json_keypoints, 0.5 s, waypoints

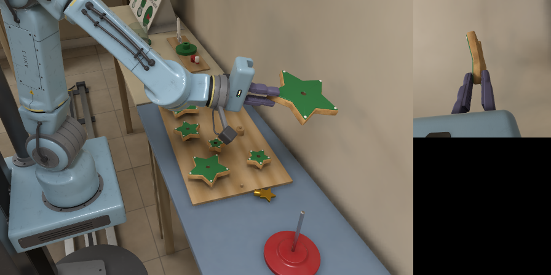R 493 -269 324, 94 -29 -19, -13 23 -96, 16. Camera 169 -785 719, 27 72 -64, 94 -35 0
{"arm": {"points": [380.1, -234.7, 347.4, 495.0, -273.3, 341.7, 490.4, -264.9, 306.8]}}

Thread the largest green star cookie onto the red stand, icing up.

{"arm": {"points": [357.8, -313.2, 262.4, 464.1, -370.0, 275.5, 462.1, -371.3, 241.7]}}
